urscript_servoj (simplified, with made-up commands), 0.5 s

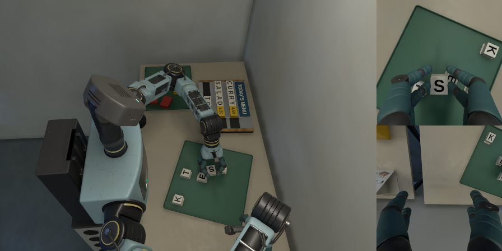R joints 121 60 -96 106 111 -106 -42, 427 -262 302, 0 0 -100, 0 100 0, 112, tips 19 -66 131, 19 66 131, -19 66 131, -19 -66 131. L joints 62 54 -73 128 79 -73 73, 371 82 82, 3 -38 -92, -100 -7 0, 25, tips 19 21 131, 19 -21 131, -19 -24 132, -19 24 132. Torso joints 682. Base. Camera 225 -491 1162, 5 60 -80, 100 -8 0
right: servoj([2.1078, 1.0473, -1.6698, 1.8449, 1.9352, -1.8477, -0.7354])
right: rq_move(0)
right: set_thumb([0.019, -0.066, 0.131])
right: set_index([0.019, 0.066, 0.131])
right: set_middle([-0.019, 0.066, 0.131])
right: set_ring([-0.019, -0.066, 0.131])
left: servoj([1.0785, 0.9497, -1.2809, 2.2269, 1.3827, -1.2681, 1.2821])
left: rq_move(197)
left: set_thumb([0.019, 0.021, 0.131])
left: set_index([0.019, -0.021, 0.131])
left: set_middle([-0.019, -0.024, 0.132])
left: set_ring([-0.019, 0.024, 0.132])
set_torso([0.682])
set_base([0.000, 0.000, 0.0000])

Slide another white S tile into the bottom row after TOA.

right: servoj([2.1068, 1.0465, -1.6708, 1.8447, 1.9332, -1.8468, -0.7354])
left: servoj([0.9979, 1.4212, -1.2229, 2.3420, 1.3557, -1.0832, 1.5884])
left: set_middle([-0.019, -0.012, 0.128])
left: set_ring([-0.019, 0.011, 0.128])
set_base([0.000, 0.000, 0.0001])
